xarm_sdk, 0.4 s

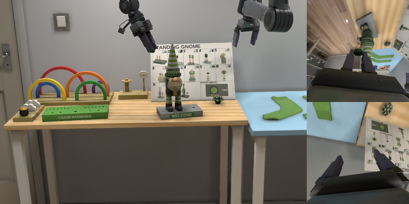R 335 -301 273, 31 0 -95, -1 100 0, 94. L 239 230 311, -38 -32 -87, 64 -77 0, 26. Base. Camera -1465 908 614, 89 -35 -29, -38 -93 -3
right.set_servo_cartesian([335.2, -301.2, 273.1, 179.9, 17.9, -179.7])
right.set_gripper_position(850)
left.set_servo_cartesian([239.3, 229.7, 311.4, 179.8, 29.5, 39.8])
left.set_gripper_position(232)
base.move(0.0, 0.0, 0.0)

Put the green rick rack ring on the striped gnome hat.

right.set_servo_cartesian([335.3, -301.0, 272.9, 179.9, 17.9, -179.7])
left.set_servo_cartesian([221.6, 163.4, 366.9, 180.0, 29.7, 37.8])
left.set_gripper_position(161)
base.move(0.0, -0.1, 0.0)
